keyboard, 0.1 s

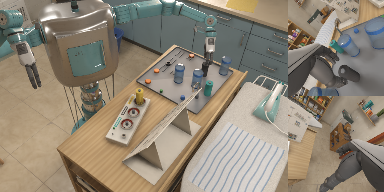R -430 699 792, 0 100 0, 43 0 -90, 96, tips 15 -12 123, 21 106 124, 4 106 125. L 375 1017 1291, 0 100 0, -5 0 100, 54, tips 15 -12 125, 24 -81 126, 6 -81 126. Base. Camera 1142, 0 72 70, 100 0 0

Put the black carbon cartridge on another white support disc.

L> f8
